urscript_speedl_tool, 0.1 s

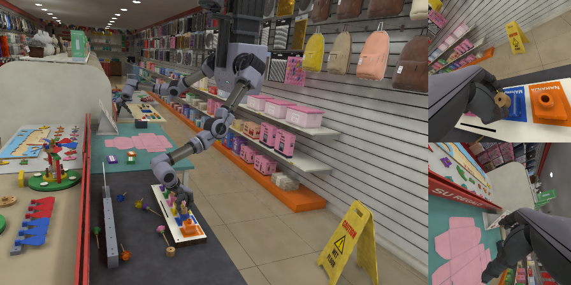R -626 417 2065, 15 82 56, -86 -16 48, 96, tips 15 -12 123, 26 105 124, 5 106 125, -16 106 122, -40 102 103. L -83 656 1130, 0 100 -1, -63 -1 -78, 29, tips 15 -24 124, 22 -69 125, 5 -68 125, -12 -43 56, -28 -40 51. Base. Camera 745, 2 28 96, 100 -8 0

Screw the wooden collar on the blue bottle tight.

speedl(in_tool([0.000, 0.000, 0.000, 0.00, 0.00, 0.00]), a=5) # right
rq_move(0) # right
set_thumb([0.000, 0.000, 0.000]) # right
set_index([0.000, 0.000, 0.000]) # right
set_middle([0.000, 0.000, 0.000]) # right
set_ring([0.000, 0.000, 0.000]) # right
set_little([0.000, 0.000, 0.000]) # right
speedl(in_tool([-0.002, 0.001, -0.005, -0.01, 0.02, -2.09]), a=5) # left
rq_move(179) # left
set_thumb([0.000, 0.000, 0.000]) # left
set_index([0.000, 0.000, 0.000]) # left
set_middle([0.000, 0.000, 0.000]) # left
set_ring([0.000, 0.000, 0.000]) # left
set_little([0.000, 0.000, 0.000]) # left
set_base([0.000, 0.000, 0.00])
